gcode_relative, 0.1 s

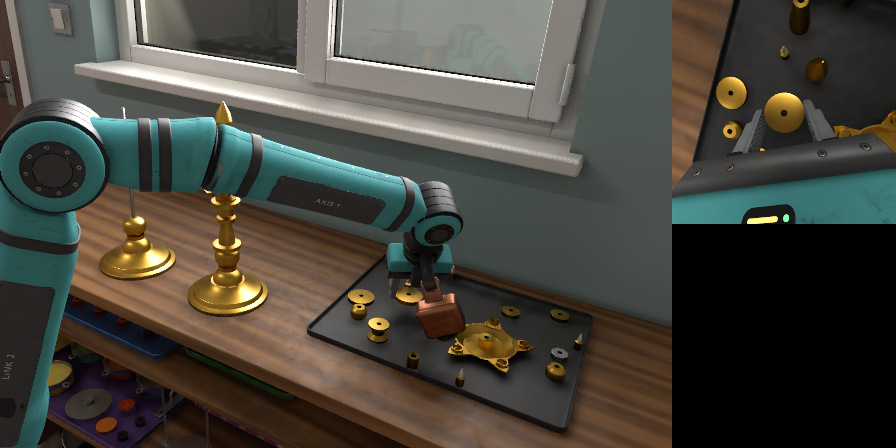R 460 -624 57, 40 7 -92, 17 -98 0, 53. Base. Camera -474 -572 622, 90 9 -42, 13 -99 6

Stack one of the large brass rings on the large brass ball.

G91 G1 X4.3 Y13.9 Z18.9 A0.0 B0.0 C0.0 S43.0
